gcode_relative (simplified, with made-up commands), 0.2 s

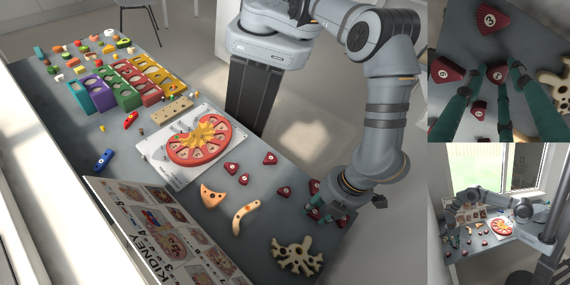R 501 389 10, 0 0 -100, 65 76 0, 44. Base. Camera 850 178 653, -56 -22 -80, -43 90 4

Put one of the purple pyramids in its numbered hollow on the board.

G91 G1 X0.1 Y0.0 Z7.8 A0.0 B0.0 C0.0 S37.2
